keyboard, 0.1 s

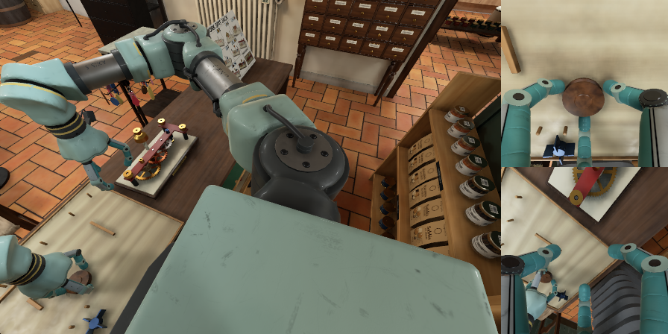R -370 441 314, 0 100 0, 97 0 -23, 71, tips 0 -44 146, 38 22 146, -38 22 146. L -468 631 84, 0 100 0, -10 0 100, 58, tips 0 36 146, 32 -19 146, -32 -19 146. Base. Head -71 53. Camera 653, 0 80 60, 100 0 0

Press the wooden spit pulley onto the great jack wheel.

L> z26 index 2 -2 0 middle -2 -1 0
